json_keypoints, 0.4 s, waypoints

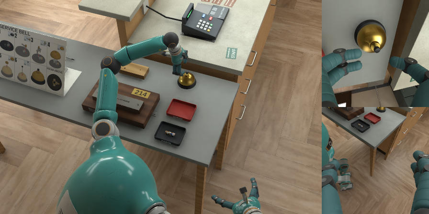R 344 -323 271, 28 78 -56, 96 -26 11, 126, tips 0 -75 146, 12 74 147, -12 74 147. L 619 391 119, 30 1 -95, 79 56 25, 44, tips 0 32 130, 12 -29 131, -12 -29 131. Base. Camera -147 -720 1520, 30 54 -79, 84 -54 -5
{"right": {"points": [310.4, -416.8, 337.6, 273.5, -303.8, 262.7, 413.7, -341.6, 279.3], "thumb": [0.0, -74.9, 145.6], "index": [11.5, 73.6, 146.7], "middle": [-11.5, 73.6, 146.7]}, "left": {"points": [583.6, 390.3, 233.1, 644.4, 409.1, 126.6, 594.3, 373.4, 110.6], "thumb": [0.0, 31.5, 130.2], "index": [11.5, -28.9, 130.5], "middle": [-11.5, -29.4, 130.9]}, "base": [0.0, 0.0, 0.000]}

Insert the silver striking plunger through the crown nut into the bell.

{"right": {"points": [310.4, -416.9, 337.8, 273.6, -303.9, 262.8, 413.8, -341.8, 279.4]}, "left": {"points": [509.2, 387.8, 241.0, 606.1, 407.5, 165.5, 564.1, 370.6, 130.7], "thumb": [0.0, 31.9, 129.1], "index": [11.5, -30.3, 130.4], "middle": [-11.5, -30.9, 130.8]}, "base": [0.1, 0.1, 0.000]}
